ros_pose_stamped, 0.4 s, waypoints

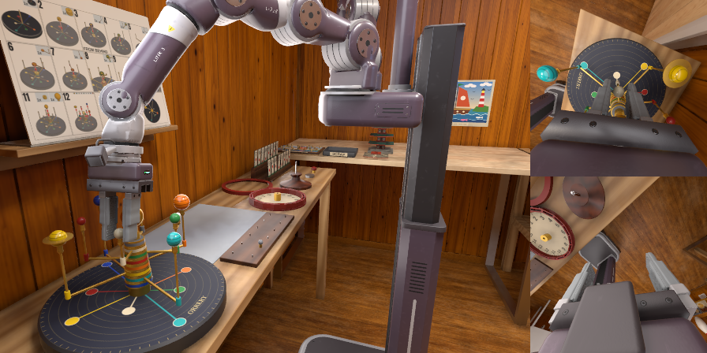R 177 -445 298, 0 0 -100, -47 -88 0, 94. L 384 623 190, -3 21 -98, 99 17 0, 29. Base. Camera -37 1040 426, 33 -91 -24, -94 -34 0
right_pose: {position: {x: 0.1771, y: -0.4452, z: 0.2977}, orientation: {x: 0.970, y: -0.244, z: -0.001, w: 0.000}}
right_gripper: {position: 0.0940}
left_pose: {position: {x: 0.3840, y: 0.6230, z: 0.1898}, orientation: {x: -0.640, y: -0.761, z: -0.070, w: 0.081}}
left_gripper: {position: 0.0287}
base: {forward: 0.0000, left: 0.0000, turn_left: 0.000}

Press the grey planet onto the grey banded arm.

right_pose: {position: {x: 0.1772, y: -0.4454, z: 0.2976}, orientation: {x: 0.970, y: -0.244, z: 0.000, w: 0.000}}
left_pose: {position: {x: 0.3778, y: 0.6125, z: 0.2267}, orientation: {x: -0.634, y: -0.766, z: -0.068, w: 0.081}}
base: {forward: -0.0001, left: 0.0000, turn_left: 0.000}
